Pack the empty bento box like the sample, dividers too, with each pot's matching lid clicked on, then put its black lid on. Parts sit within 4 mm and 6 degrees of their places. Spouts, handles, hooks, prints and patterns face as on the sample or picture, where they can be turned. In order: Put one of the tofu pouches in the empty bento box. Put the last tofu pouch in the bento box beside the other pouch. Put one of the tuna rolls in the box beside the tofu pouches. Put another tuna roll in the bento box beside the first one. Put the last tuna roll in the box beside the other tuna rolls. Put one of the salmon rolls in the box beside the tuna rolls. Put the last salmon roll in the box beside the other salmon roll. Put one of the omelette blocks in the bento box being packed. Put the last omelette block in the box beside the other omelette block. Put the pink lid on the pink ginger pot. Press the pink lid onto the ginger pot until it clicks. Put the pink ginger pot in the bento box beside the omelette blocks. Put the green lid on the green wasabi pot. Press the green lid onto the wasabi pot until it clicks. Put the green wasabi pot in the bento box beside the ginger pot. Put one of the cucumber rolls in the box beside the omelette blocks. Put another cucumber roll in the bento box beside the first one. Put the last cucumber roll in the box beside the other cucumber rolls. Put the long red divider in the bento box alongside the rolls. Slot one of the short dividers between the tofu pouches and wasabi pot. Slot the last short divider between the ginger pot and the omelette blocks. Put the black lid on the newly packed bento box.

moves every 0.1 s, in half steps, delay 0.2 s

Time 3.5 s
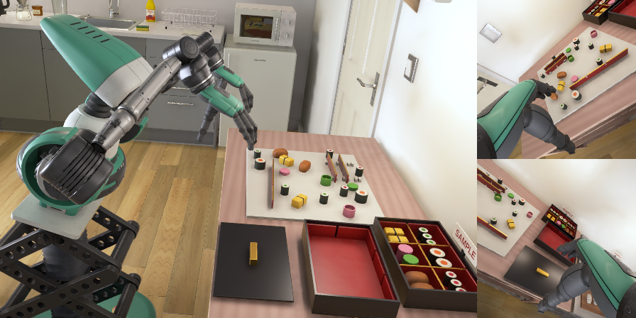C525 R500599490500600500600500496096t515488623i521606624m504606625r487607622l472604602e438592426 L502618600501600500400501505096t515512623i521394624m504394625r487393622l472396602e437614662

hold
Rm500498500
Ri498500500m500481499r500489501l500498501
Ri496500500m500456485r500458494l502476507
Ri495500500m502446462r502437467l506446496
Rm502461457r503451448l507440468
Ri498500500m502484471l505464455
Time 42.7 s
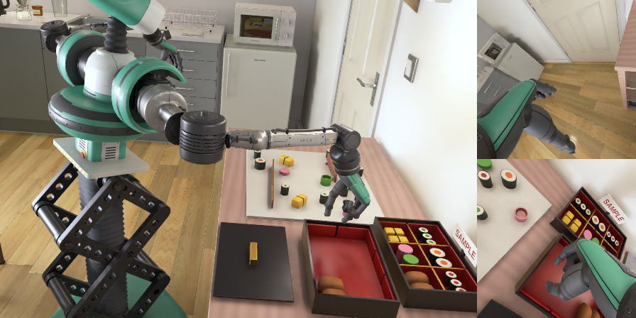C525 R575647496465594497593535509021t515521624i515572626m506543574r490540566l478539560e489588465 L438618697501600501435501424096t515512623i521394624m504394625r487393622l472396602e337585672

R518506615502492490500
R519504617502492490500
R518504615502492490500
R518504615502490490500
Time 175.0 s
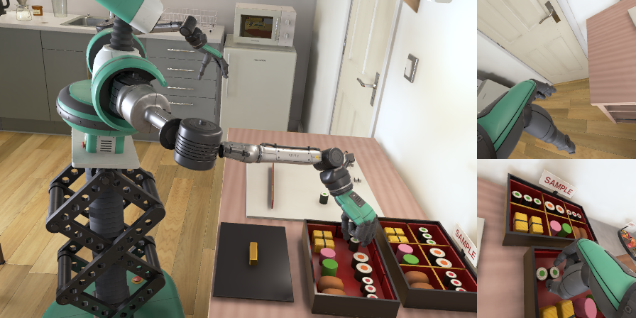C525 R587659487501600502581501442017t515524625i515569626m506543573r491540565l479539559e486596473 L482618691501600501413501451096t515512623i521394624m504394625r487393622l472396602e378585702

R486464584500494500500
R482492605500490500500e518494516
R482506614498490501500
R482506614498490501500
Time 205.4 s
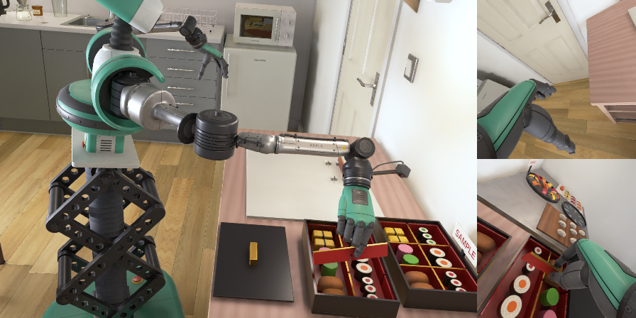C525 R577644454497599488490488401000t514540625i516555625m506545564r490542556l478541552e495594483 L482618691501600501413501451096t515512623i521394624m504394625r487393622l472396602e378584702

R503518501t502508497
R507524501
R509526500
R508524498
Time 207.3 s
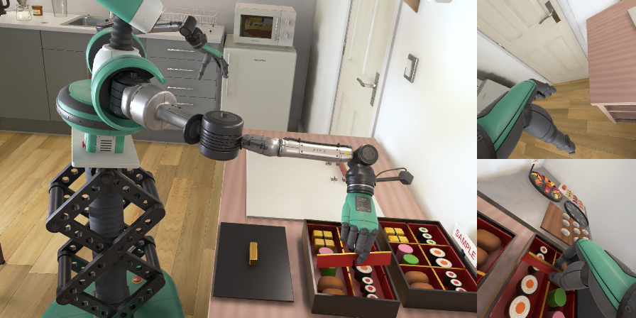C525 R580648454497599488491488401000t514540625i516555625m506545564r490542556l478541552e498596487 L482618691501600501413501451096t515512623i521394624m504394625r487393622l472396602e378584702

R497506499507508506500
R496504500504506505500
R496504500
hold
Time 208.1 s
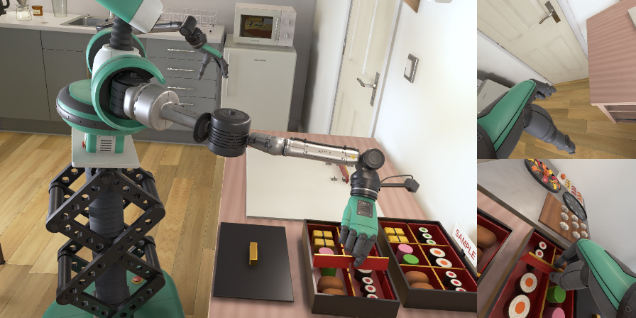C525 R579650453491599494484493401000t514540625i516555625m506545564r490542556l478541552e502597494 L482618691501600501413501451096t515512623i521394624m504394625r487393622l472396602e378584702

R500504500499500503500
R500508500500500504500
R502510504
R501508502
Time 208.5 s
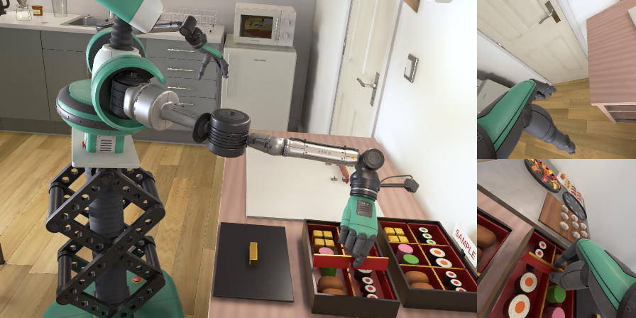C525 R579651453490599494484492402000t514540625i516555625m506545564r490542556l478541552e503597495 L482618691501600501413501451096t515512623i521394624m504394625r487393622l472396602e378584702

R500506500
R501506497498500501500
R500506500
R501506502
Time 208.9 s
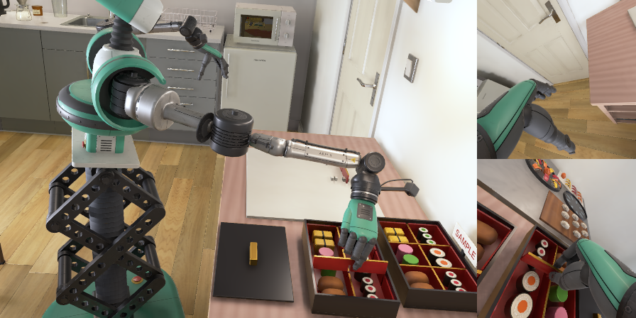C525 R579653454489599494485492402000t514540625i516555625m506545564r490542556l478541552e504598497 L482618691501600501413501451096t515512623i521394624m504394625r487393622l472396602e378584702

R501508502
R500508500
R499506498
hold
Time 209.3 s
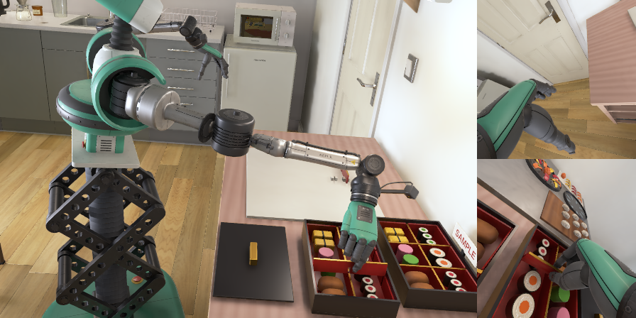C525 R579654454488599493485491402000t514540625i516555625m506545564r490542556l478541552e505599499 L482618691501600501413501451096t515512623i521394624m504394625r487393622l472396602e378584702

R500500500
Rt503508497
hold
hold
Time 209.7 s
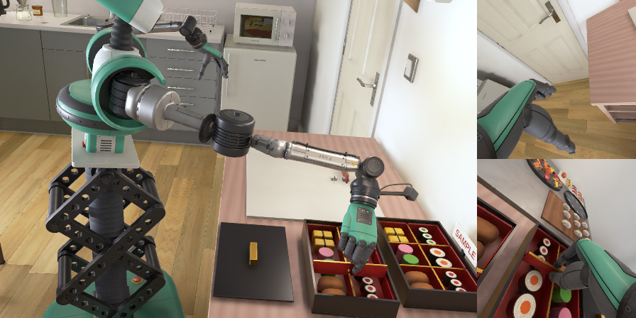C525 R579655454488599493485491402000t514540625i516555625m506545564r490542556l478541552e505599500 L482618691501600501413501451096t515512623i521394624m504394625r487393622l472396602e378584702

R499506498
R499514498
R500522500
R500522500
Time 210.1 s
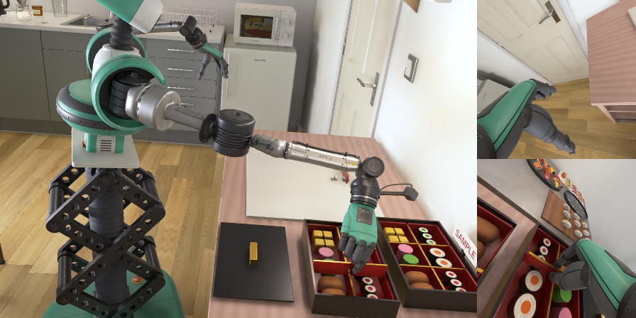C525 R579655453488599493485491402000t515540624i516554625m506545564r490542556l478541552e505599500 L482618691501600501413501451096t515512623i521394624m504394625r487393622l472396602e378584702

R498520501
R498516501
R500510500
hold
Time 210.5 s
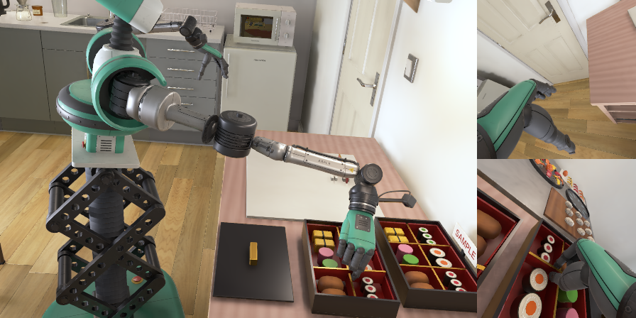C525 R579660453488599493485491402000t515540624i516554625m506545564r490542556l478541552e506602504 L482618691501600501413501451096t515512623i521394624m504394625r487393622l472396602e378584702

hold
hold
hold
hold
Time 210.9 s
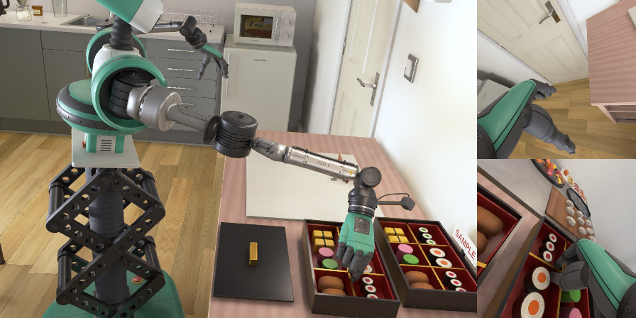C525 R579661453488599493485491402000t515540624i516554625m506545564r490542556l478541552e507602506 L482618691501600501413501451096t515512623i521394624m504394625r487393622l472396602e378584702

Rt501504499i501496499
Rt500501500i500499500
Rt500499500i500501500
Rt500499500i499502500
Rt501498500i500502500
Rt501498500i500503500
Rt500497500m500500501r500500501
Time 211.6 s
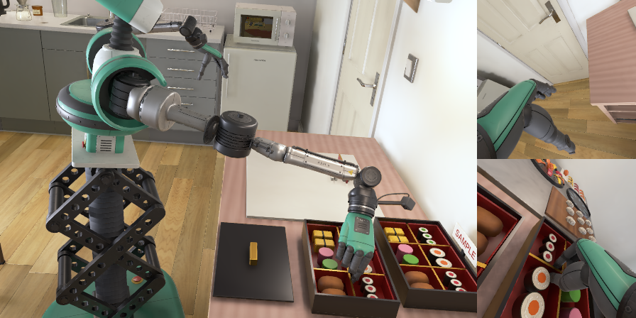C525 R579661453488599493485491402000t515538625i516556626m506545564r490542556l478541552e507602506 L482618691501600501413501451096t515512623i521394624m504394625r487393622l472396602e378584702

Rm500499505r500499504l500499504
Rm500499504r500499503l500499503
Rm500497505r500497504
R502494499501500497500m500498504r500499505l501498503e494494478
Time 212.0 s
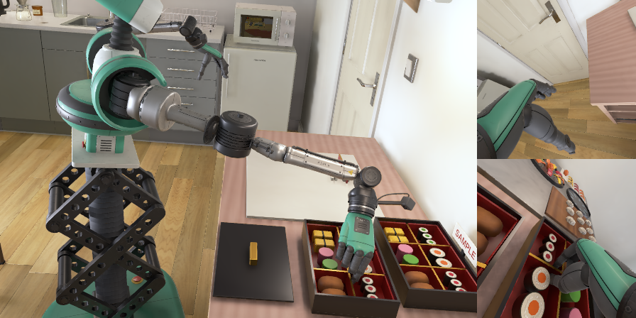C525 R579661453488599493485491402001t515535625i516558626m506544565r490542558l478541553e507602506 L482618691501600501413501451096t515512623i521394624m504394625r487393622l472396602e378584702

R500482500500500496500e476486438
R497472499499498494500m500500502r500501503l501499503e467480423
R497454503498496492500m500501502r500500502
R500436515499494494500
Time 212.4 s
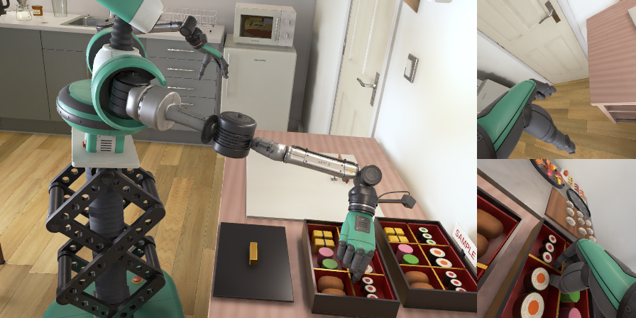C525 R579660454490599493485491402000t515535625i516559626m506542571r490540564l479538557e505601500 L482618691501600501413501451096t515512623i521394624m504394625r487393622l472396602e378585702

R506450552500484496500l500501501
R513478591501472497500m500501501
R518498611501466497500m500501501
R518502615503464497500m500501501
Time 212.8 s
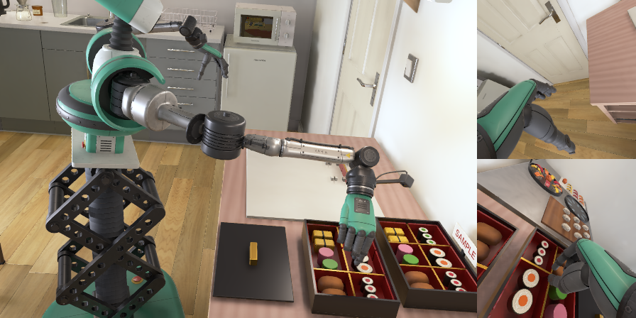C525 R579650458495600492490491401001t515535625i516559626m506543573r490540566l479539559e499596488 L482618691501600501413501451096t515512623i521394624m504394625r487393622l472396602e378585702

R517504613503464497500e500496500
R517504613503462497500e505496506
R517502613503462497500e510498513
R517502613503464497500
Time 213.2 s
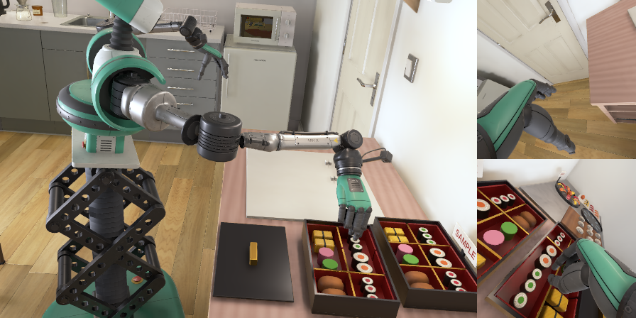C525 R583650481500600492515492402001t515535625i516559626m506544574r490540566l479539559e497596486 L482618691501600501413501451096t515512623i521394624m504394625r487393622l472396602e378585702

R519502612504464498500
R519504612504464498500
R517504613503464497500
R516502611503464497500e520500535
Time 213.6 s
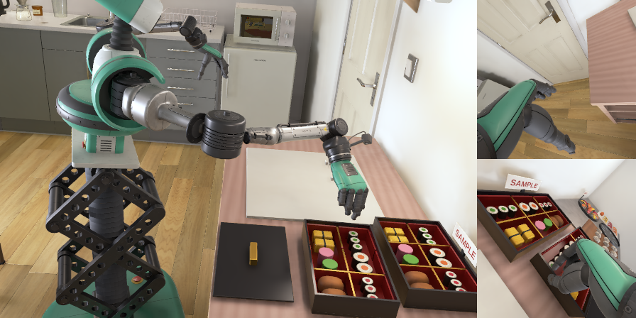C525 R587650505504600493541492409001t515535625i516559626m506544574r490540566l479539559e500596490 L482618691501600501413501451096t515512623i521394624m504394625r487393622l472396602e378585702

R518502611503464497500e520498539
R518502611504464498500e519500542
R518502611504464498500
R518502611504464498500
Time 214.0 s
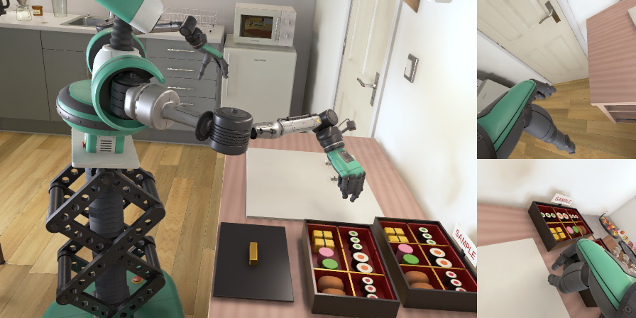C525 R590651529507600496563493423001t515535625i516559626m506544574r490540566l479539559e504596497 L482618691501600501413501451096t515512623i521394624m504394625r487393622l472396602e378585702

R519502612504462498500
R516504611504462498500
R516504611505464497500e515502557
R518502611505464497500e513500562
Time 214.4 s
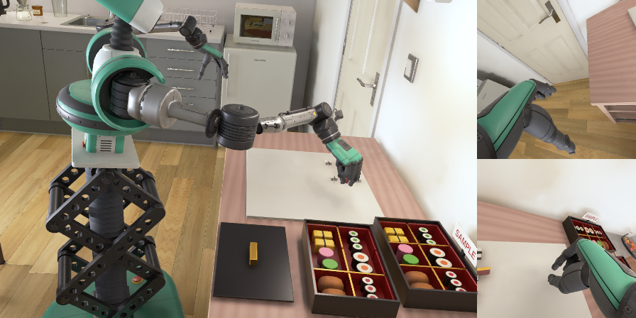C525 R594651553508600500581493442001t515535625i516559626m506544574r490540566l479539559e508598508 L482618691501600501413501451096t515512623i521394624m504394625r487393622l472396602e378585702

R518500611504464498500e509502568
R518502611504464498500e508504574
R518504606505466497500
R518502597505468497500
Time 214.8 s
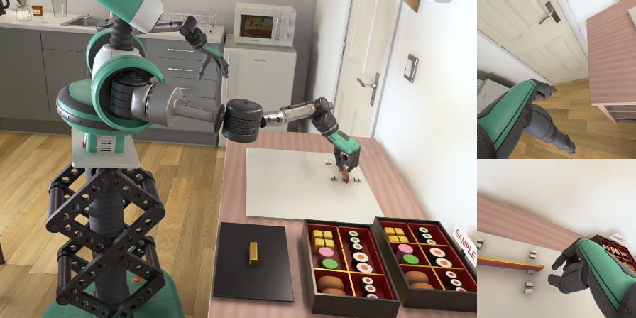C525 R598652577508600505594494465002t515535625i516559626m506544574r490540566l479539559e510598521 L482618691501600501413501451096t515512623i521394624m504394625r487393622l472396602e378584702

R514500573504476498500
R508500547502484499500
R504500522
hold
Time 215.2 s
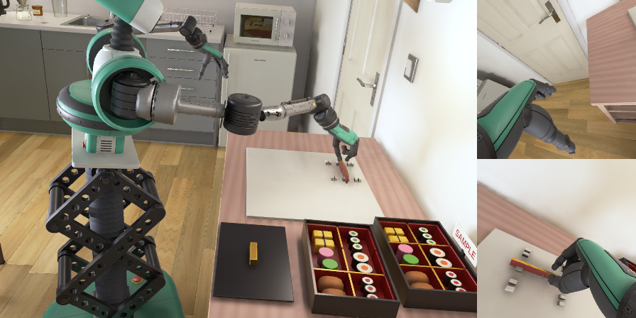C525 R601652597507599509599494487002t515535625i516559626m506544574r490540566l479539559e510600537 L482618691501600501413501451096t515512623i521394624m504394625r487393622l472396602e378585702

hold
hold
hold
R500518500t500498500i499502500
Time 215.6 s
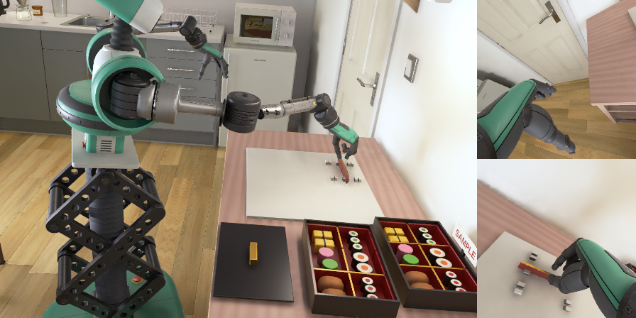C525 R602652600507599510599494490002t515535625i516559626m506544574r490540566l479539559e510600540 L482618691501600501413501451096t515512623i521394624m504394625r487393622l472396602e378585702

R500536500
R500542500
R502534499
R500520500
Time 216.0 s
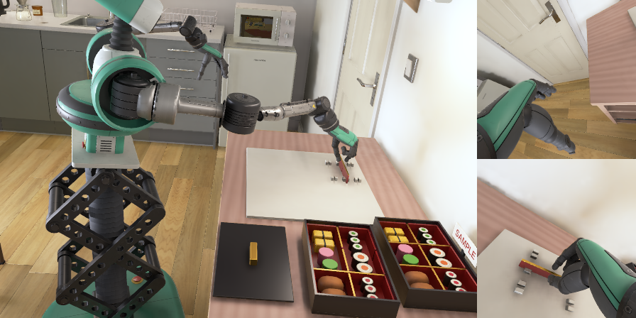C525 R602656600507599510599494490004t515533625i516560626m506544574r490540566l479539559e509602541 L482618691501600501413501451096t515512623i521394624m504394625r487393622l472396602e378585702

hold
hold
hold
R504500498t501506500i501494500
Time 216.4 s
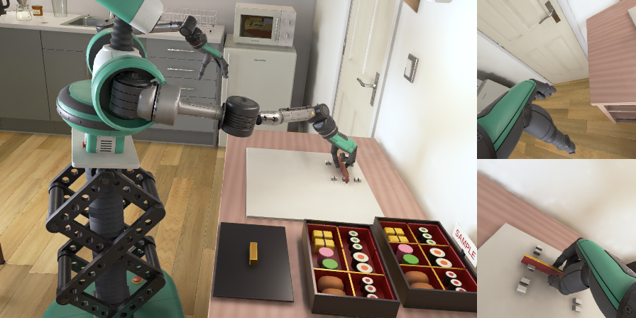C525 R602661600507599510599494490004t515533625i515560626m506544574r490540566l479539559e509604542 L482618691501600501413501451096t515512623i521394624m504394625r487393622l472396602e378585702

hold
R504500500t500506500i501494500
R502498499t500506500i501494500
Rt500503499i500497499
Rt501507497i501493497m500500498r500500499l500500499
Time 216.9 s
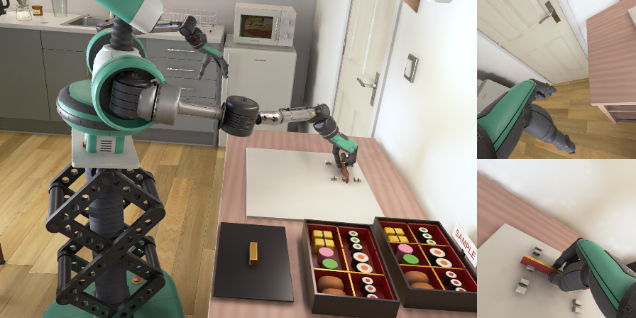C525 R602661600507599510599494490000t515538625i516555626m506544574r490540566l479539559e509604543 L482618691501600501413501451096t515512623i521394624m504394625r487393622l472396602e378585702

R500500500t501509496i501492496m500500497r500500497l501500497
R500498500t501511496i501495497m500500497
R500484500t501510497i501497498m500500497r500500497l501501497
R498464496i501497498m500500497r500500497
